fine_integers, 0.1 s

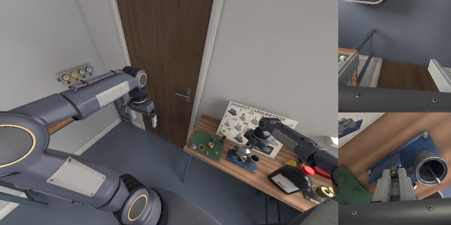R 599 -245 95, 1 1 -100, -56 -83 -1, 12. L 331 315 338, 0 0 -100, 0 100 0, 110. Base. Camera 47 38 742, 66 32 -68, 44 -90 0
59911,-24502,9518,-29947,9170,-36,1175,33063,31477,33818,-5,-31396,8,11000,0,0,0

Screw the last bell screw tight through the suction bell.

60516,-25218,9563,-30181,8678,-18,1101,33051,31495,33817,-3,-31407,-1,11000,0,0,0
